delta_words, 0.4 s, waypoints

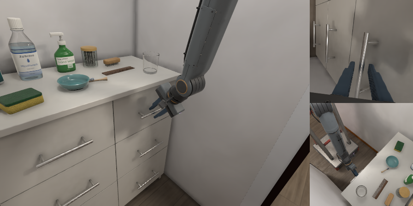R 29 416 653, -38 77 52, -54 -64 55, 33. Camera 492, 4 49 87, 100 -7 0

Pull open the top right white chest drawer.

R tipaway 0 close 33
